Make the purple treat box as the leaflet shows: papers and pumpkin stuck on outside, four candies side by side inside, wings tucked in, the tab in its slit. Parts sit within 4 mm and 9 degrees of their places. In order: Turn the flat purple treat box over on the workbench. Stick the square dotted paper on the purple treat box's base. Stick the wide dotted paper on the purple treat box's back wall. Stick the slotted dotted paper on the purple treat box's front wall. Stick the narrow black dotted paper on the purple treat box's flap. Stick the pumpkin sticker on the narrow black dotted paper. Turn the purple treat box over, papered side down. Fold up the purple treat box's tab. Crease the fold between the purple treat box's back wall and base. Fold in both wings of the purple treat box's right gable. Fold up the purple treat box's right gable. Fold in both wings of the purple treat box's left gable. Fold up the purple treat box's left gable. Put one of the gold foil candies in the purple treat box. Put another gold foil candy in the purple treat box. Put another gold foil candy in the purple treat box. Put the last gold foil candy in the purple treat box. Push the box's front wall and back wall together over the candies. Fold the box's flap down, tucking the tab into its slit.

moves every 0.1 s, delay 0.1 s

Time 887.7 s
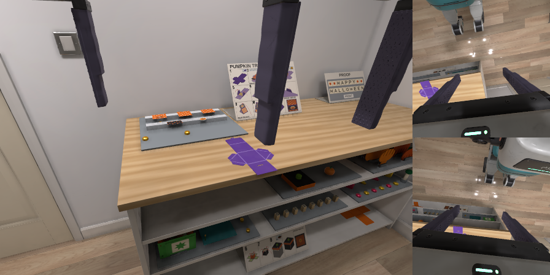C527 R538527302500600500404500471128e602488276 L450526316500600500404500471128e432483248 E484527

hold
R500498500 L500498500
R500493500e500493500 L500493500e500493500
R500486500e500485500 L500486500e500485500
R500480500e500480500 L500480500e500480500
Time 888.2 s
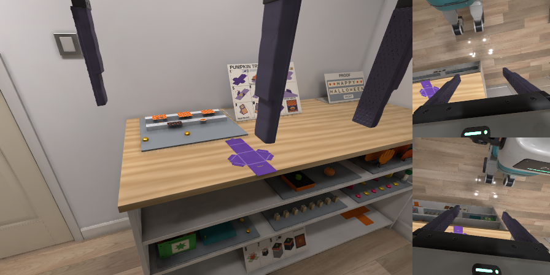C527 R538527302500600500404500471128e602489276 L450525316500600500404500471128e432484248 E484527

R500476500e499479500 L500476500e501480501
R500475500e498478500 L500475500e502480502
R500478500e499479500 L500477500e501480501
R500480500e500480500 L500480500e500479500
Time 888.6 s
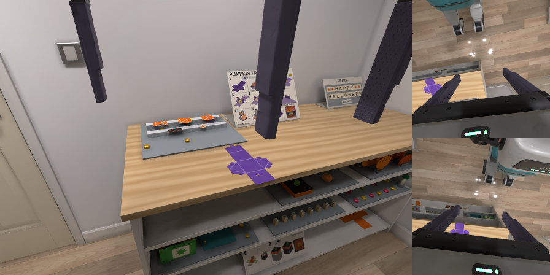C527 R538526302500600500404500471128e602488276 L450524316500600500404500471128e432485248 E484527

R500480500e500480500 L500480500e500479500
R500480500e500480500 L500480500e500479500
R500480500e500480500 L500480500e500479500
R500480500e500480500 L500480500e500480500
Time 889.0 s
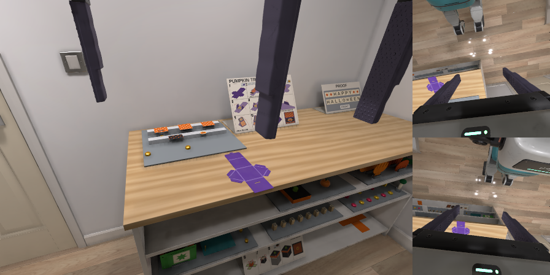C527 R538526302500600500404500471128e602487276 L450524316500600500404500471128e433484248 E484527

R500481500e500480500 L500481500e499480500
R500480500e500480500 L500481500e499480500
R500480500e500480500 L500480500e500480500
R500482500e501481500 L500481500e499480499
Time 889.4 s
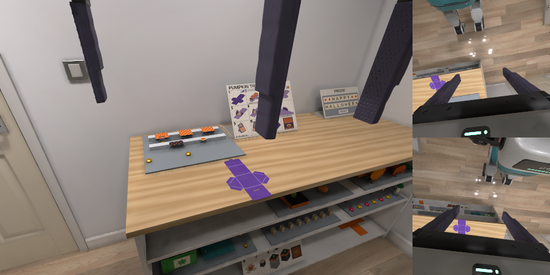C527 R538526302500600500404500471128e602487276 L450524316500600500404500471128e432484248 E484527

R500487500e503482500 L500487500e497479498
R500493500 L500493500e497487498
L500498500e499496499
hold
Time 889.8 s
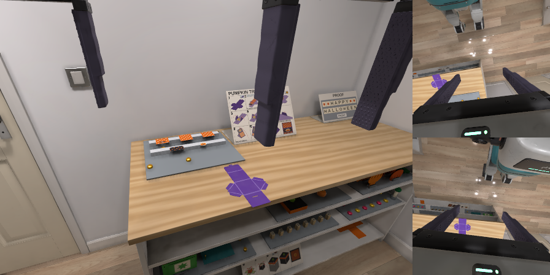C527 R538528302500600500404500471128e602488277 L450526316500600500404500471128e432483248 E484527

hold
hold
R500500500
B506500494
B520500481
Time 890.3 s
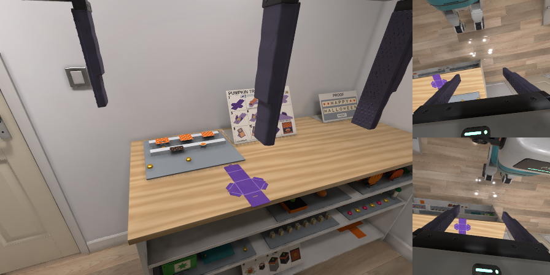C527 R538527302500600500404500471128e602488276 L450526316500600500404500471128e432483248 E484527

B535499466
R500501504 L500502505 B546498456
R501501503 B549498453
B543498459
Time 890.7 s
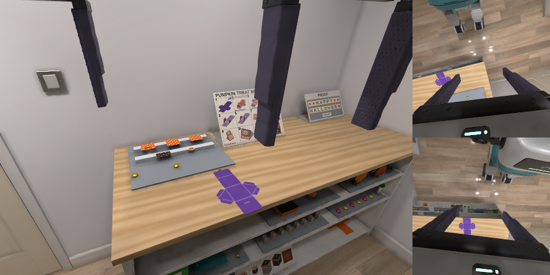C527 R538528302500600500404500471128e603488277 L450526316500600500404500471128e432483252 E484527

B529499471
B512500487
hold
L499499496
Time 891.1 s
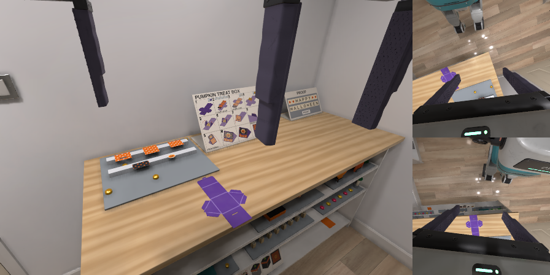C527 R538528302500600500404499471128e603488275 L450526316500600499404500471128e432483247 E484527

hold
hold
R499500501 L500500501
hold
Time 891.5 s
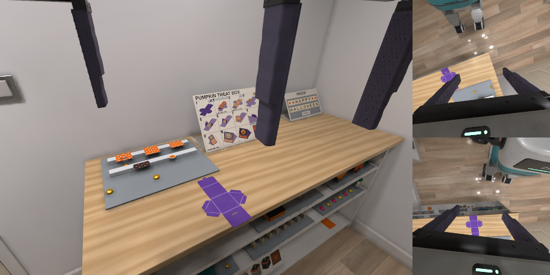C527 R538528302500600500404500471128e602488276 L450526316500600500404500471128e432483248 E484527

hold
hold
R500500500500500500474 L503512511501489492460e484509506
R500500500 L505524522503478484460e471516508
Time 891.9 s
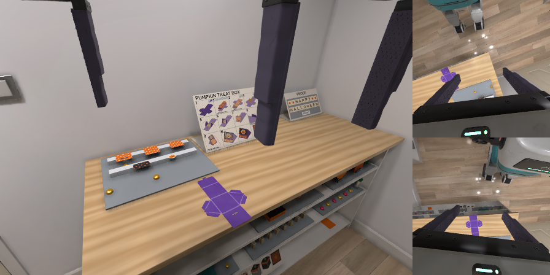C527 R537527302500600500404500471128e602488276 L450526316500600500404500471128e432483248 E484527

L504530527503474480460e464519506
L505528527503474480500e465518502
L506528527504475480460e465519499
L506527526503475481460e466520496
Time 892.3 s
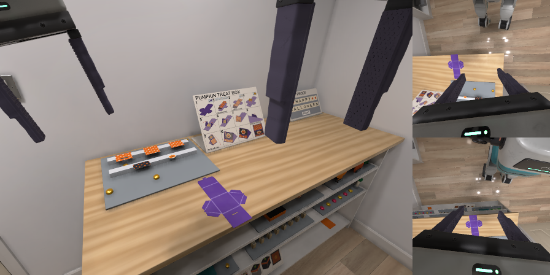C527 R537527302500600500404500471102e603488276 L452537327525597508424525440088e418491250 E484527

L504521522500475480460
L504515518497475479464
L503512516496476479500
L503512516496476479500
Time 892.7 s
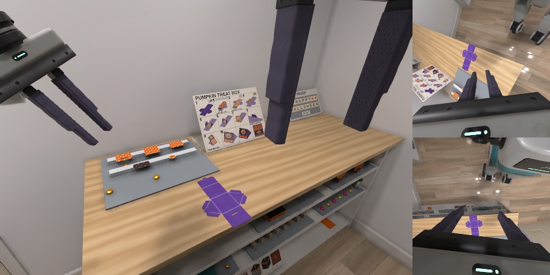C527 R537528302500600500404500471102e603488276 L455548337548584524467542416020e403501248 E484527

L503512516495476479500
R496502501499502501500 L502511515495476479500e483512491
R479511506493509506500 L500510514494477479500e484511490
R460520513487517512500e488509524 L497508513494478478500e481517490
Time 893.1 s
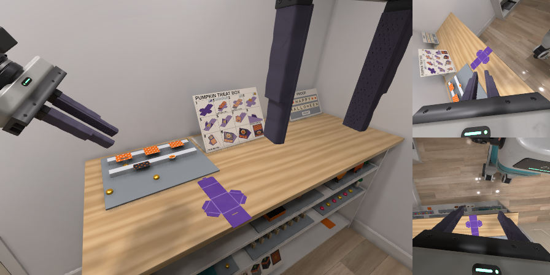C527 R536528303498600498404497474102e601488278 L455552344562569538513539409020e396506245 E484527

R451525517484521514500e488515532 L494507512492478478500e480521490
R450526517483523514500 L492505510491479477500e482519490
R452524517483524514500 L492503509491480477500
R453523519483524513500 L492504509491479477500
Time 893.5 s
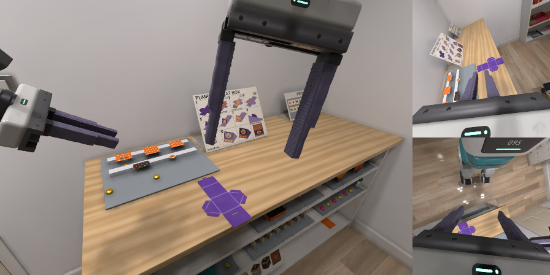C527 R518538309478596481402479503102e597492288 L453555348567554551548520415020e390512241 E484527

R454523522483525512500 L492505510491479477500
R456523523482526511500e491515519 L491504509491480477500
R459523524482526510500 L486504506491481477500
R461522526482526509500 L482504504491481476500
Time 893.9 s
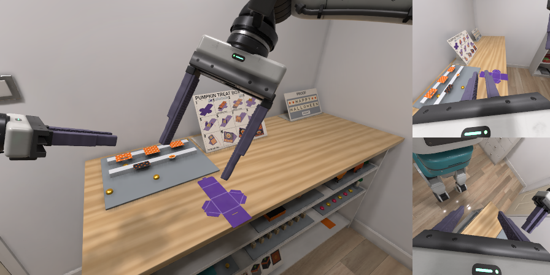C527 R496549319451581469419470550102e591501299 L449557353564537567575483437020e383520236 E484527

R462522528481527508500 L480504503491482476500
R464523530481527508500 L479504503491482476500
R467524531481527507500e492518514 L479504503491482475500
R470524532481527507500e491517513 L479504502491482475500
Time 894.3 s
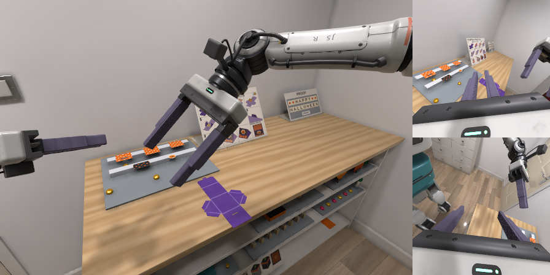C527 R480559331431566471448482584102e586509307 L440559354555525580577447463020e378528230 E484527

R473524534481527506500 L478505501492482475500
R476526535481527506500 L477506499492482475500
R477527536481527506500 L474508497492483474500
R479527536481527506500 L472508495493483474500
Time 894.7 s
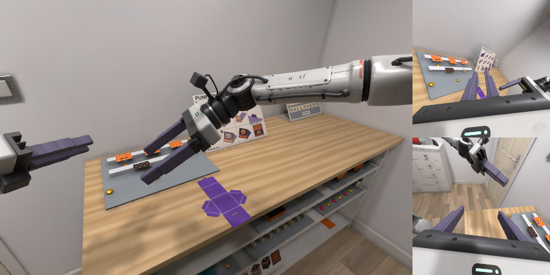C527 R468570345417553484486507599102e582519313 L430561354540517590556418491020e375540224 E484527

R483526536481527507500 L471509494494483474500
R487526536481526507500 L471508493494483474500
R490527537482526507500 L471509493494483474500
R492525534483525506500 L473508493495484476500
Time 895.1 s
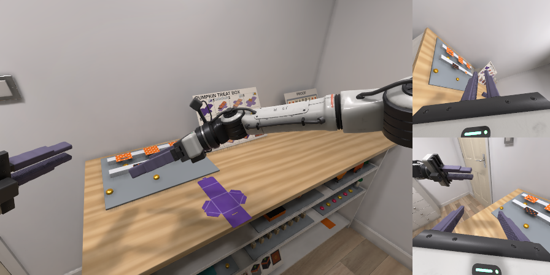C527 R462580359410544501517533593102e580527316 L419565352524514596525403508020e373550218 E484527

R496516520489516504500 L483505495497490485500
R499504507 L494501498
R500500501500502501500 L500500500500499499500
hold
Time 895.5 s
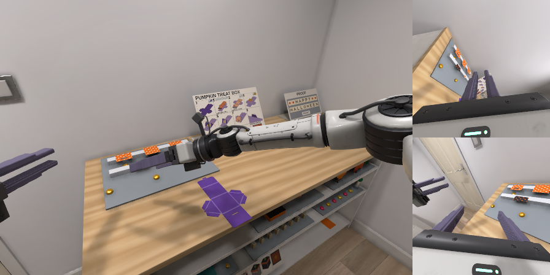C527 R460587368410540516536549580102e578534318 L411567350512514598500401515020e373554215 E484527

R500500500
hold
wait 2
R500499500
hold
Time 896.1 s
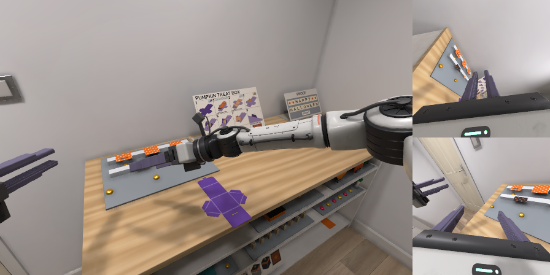C527 R460588368410540517536549580102e579534318 L411567350512514598499401515020e373554215 E484527

hold
hold
R498510514492511503500 L487505494499493489500
R497521528484522507500 L474510487498485478500
